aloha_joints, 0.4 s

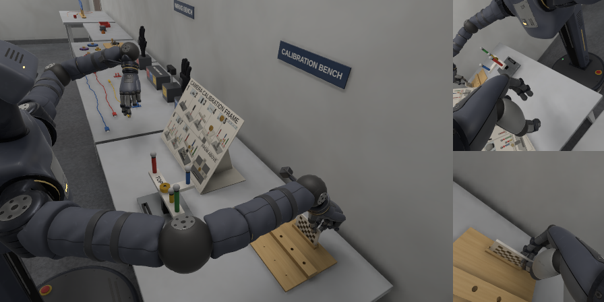R joints 105 45 -111 54 100 -51 9, 726 -411 74, 0 0 -100, 100 0 0, 0, tips 15 37 124, 24 52 125, 6 52 124, -9 40 60, -21 40 54. L joints 110 75 -88 101 137 -101 -73, 386 328 171, 0 0 -100, 35 94 0, 46, tips 15 -16 125, 24 -77 125, 6 -77 125, -10 -41 66, -21 -39 60. Torso joints 541. Base. Camera 191 -737 683, 44 70 -55, 87 -49 8
[1.926, 1.306, -1.545, 1.755, 2.396, -1.770, -1.269, 0.48, 0.015, -0.016, 0.125, 0.024, -0.077, 0.125, 0.006, -0.077, 0.125, -0.010, -0.041, 0.066, -0.021, -0.039, 0.060, 1.830, 0.783, -1.943, 0.940, 1.742, -0.887, 0.151, 0.00, 0.015, 0.037, 0.124, 0.024, 0.052, 0.125, 0.006, 0.052, 0.124, -0.009, 0.040, 0.060, -0.021, 0.040, 0.054, 0.541, 0.000, 0.000, 0.000]

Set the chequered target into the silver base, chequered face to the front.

[1.927, 1.308, -1.544, 1.757, 2.396, -1.770, -1.269, 0.48, 0.015, -0.016, 0.125, 0.024, -0.077, 0.125, 0.006, -0.077, 0.125, -0.010, -0.041, 0.066, -0.021, -0.039, 0.059, 1.907, 0.821, -1.946, 1.050, 1.695, -0.942, 0.230, 0.01, 0.017, 0.053, 0.118, 0.021, 0.043, 0.122, 0.005, 0.046, 0.121, -0.009, 0.041, 0.057, -0.021, 0.041, 0.052, 0.541, 0.000, 0.000, 0.000]
